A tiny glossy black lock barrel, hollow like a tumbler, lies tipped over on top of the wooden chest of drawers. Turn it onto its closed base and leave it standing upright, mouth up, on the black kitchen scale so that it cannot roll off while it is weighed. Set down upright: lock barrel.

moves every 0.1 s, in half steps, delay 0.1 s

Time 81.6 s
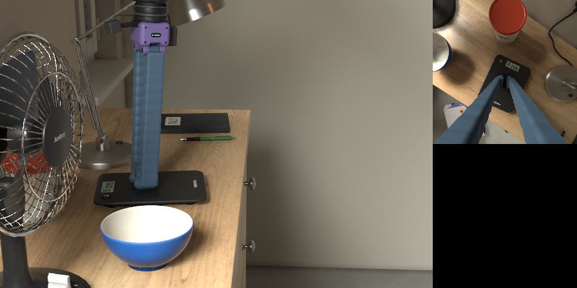C518 R463631586493600497462500592009e565476568

R502502501500500500495
R502502501500500500495
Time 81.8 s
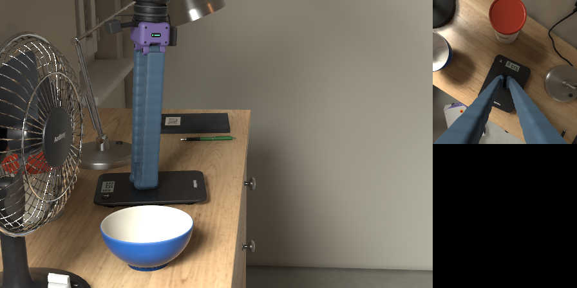C518 R463631586494600497462500592006e565476568

R502502501
hold
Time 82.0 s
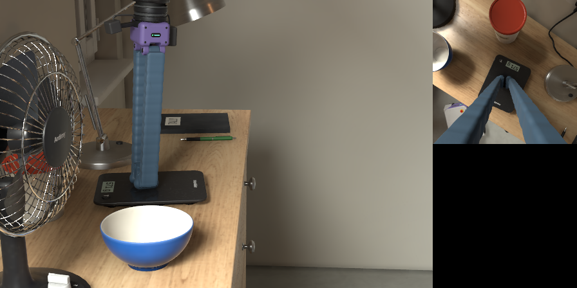C518 R463631586494600497462500592006e565476568

hold
hold
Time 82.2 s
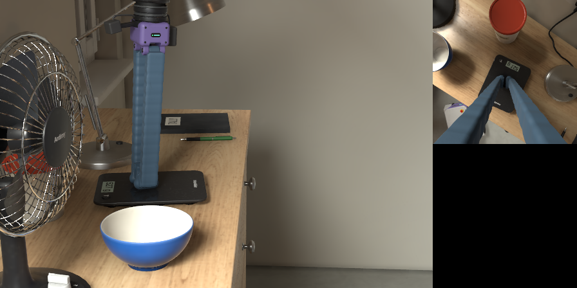C518 R463631586494600497462500592005e565476568

hold
hold
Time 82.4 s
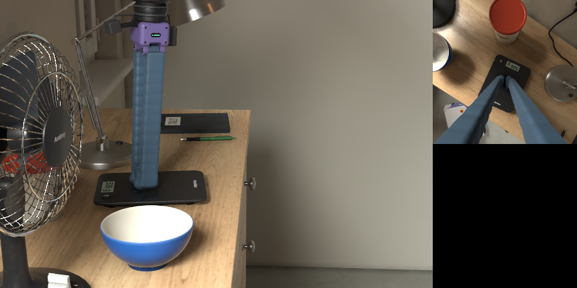C518 R463631586494600497462500592005e565476568

R502498501
R502492501
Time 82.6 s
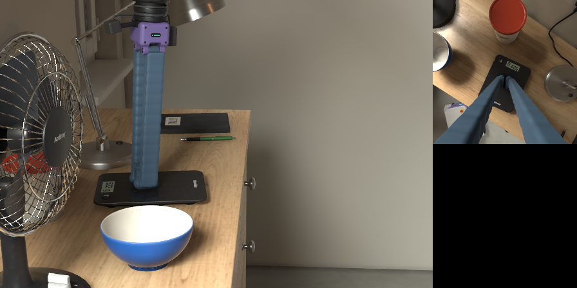C518 R463631586494600497462500592005e565476568

R502486501
R502478501
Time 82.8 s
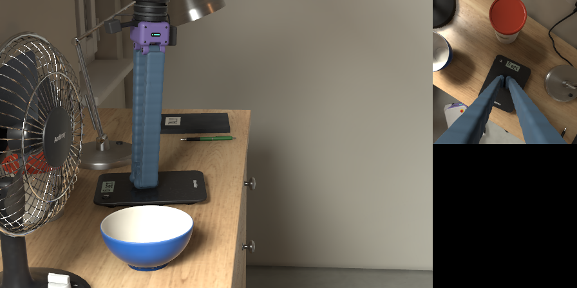C518 R463630586494600497462500592005e565475568

R502480501
hold
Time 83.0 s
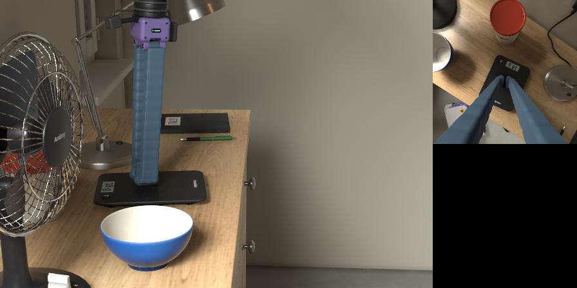C518 R464628586493600497462500592005e566474568

hold
hold
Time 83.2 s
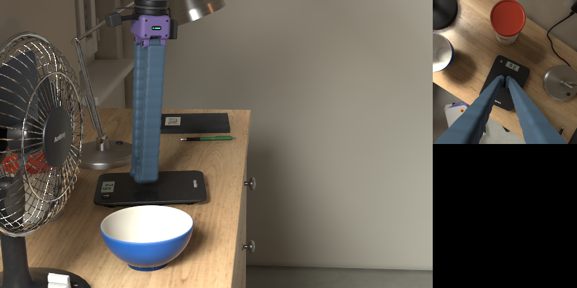C518 R464628586494600497462500592005e566474568

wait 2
R499496502
hold
R501496502
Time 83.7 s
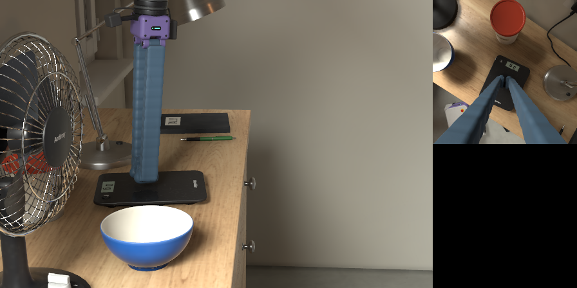C518 R463628586494600497462500592005e566474568

hold
hold
R500486500493500513500
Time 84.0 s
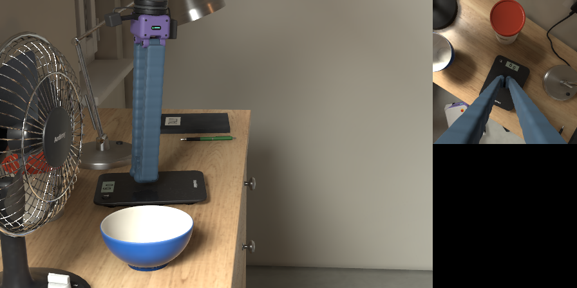C518 R464628586494600497462500592005e566474568

R502476501487500526500
R507470504486500531500
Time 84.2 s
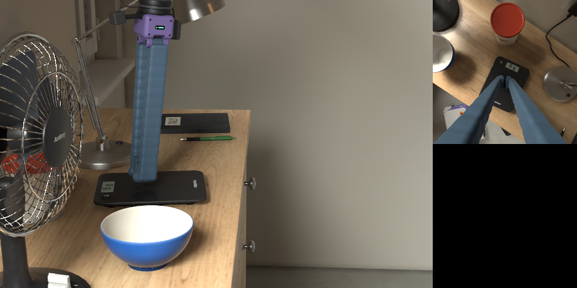C518 R463626586485599493462500592005e571467571

R506476502485500533500
R504486501486500529500
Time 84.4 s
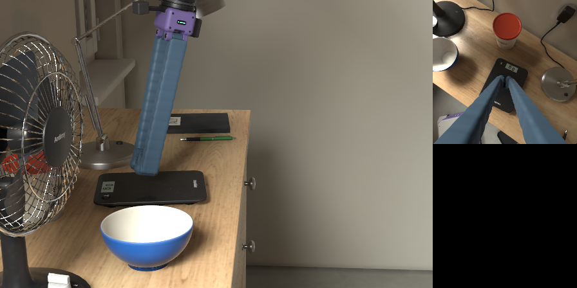C518 R464624586472595489462500592005e577458574

R505486503488500522500
R503488503491498518500
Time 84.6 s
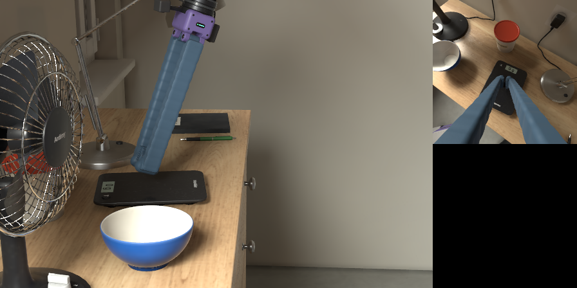C518 R464622586463592485462500592005e581454577

R503492503491498518500
R506492502491500518500
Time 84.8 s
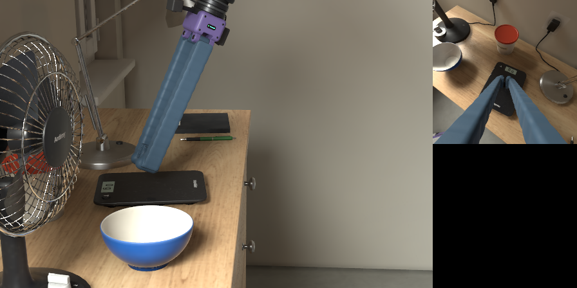C518 R464622586457589482461500592005e583453579

R505490503491500518500
R504492501492500516500
